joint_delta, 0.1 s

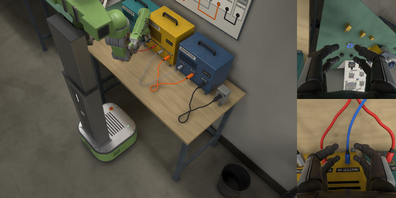R joints -32 17 34 53 133 130 76, 513 70 922, -1 0 -100, 3 100 0, 37, tips 19 -27 147, 18 26 146, -18 26 147, -18 -26 147. L joints 54 -29 52 93 148 104 28, 338 549 971, 30 39 -87, -46 86 23, 36, tips 18 26 147, 18 -26 146, -18 -26 146, -18 26 147. Torso joints 791. Base. Camera -553 -1129 2337, 40 43 -81, 74 -67 1

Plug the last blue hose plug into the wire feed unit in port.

R511394608566420590431499t500500500i500501500m500501499r500499499 L500498500502500500500501i500499500m500499500r500501500 B500500500
